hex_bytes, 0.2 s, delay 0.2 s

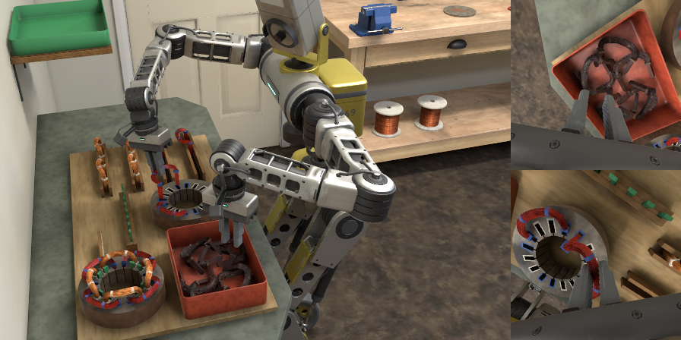R -273 898 1389, 15 98 -9, -86 17 49, 11. L -61 856 1047, 0 100 0, -87 0 49, 21. Base. Camera 1028, -1 54 84, 100 1 0

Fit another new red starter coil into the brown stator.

80182A8ED800800800FFF800800800800800800CFD800800800
